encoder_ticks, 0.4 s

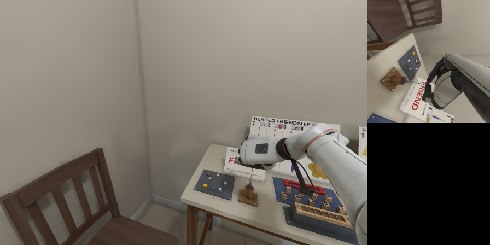R joints 22 -11 108 33 64 -147, 611 -71 163, 66 -22 -72, 32 95 -1, 0, tips 24 51 155, 26 80 157, 9 62 95, -14 59 85, -31 57 77. Torso joints 230. Base. Camera 34 164 540, 94 8 -32, 8 -100 0
2301,1922,3272,2429,2779,381,0,24,51,155,26,80,157,9,62,95,-14,59,85,-31,57,77,230,0,0,2048

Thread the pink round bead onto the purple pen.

2304,1928,3271,2433,2778,374,0,25,54,154,26,77,156,9,62,97,-14,59,85,-30,57,78,230,0,0,2048
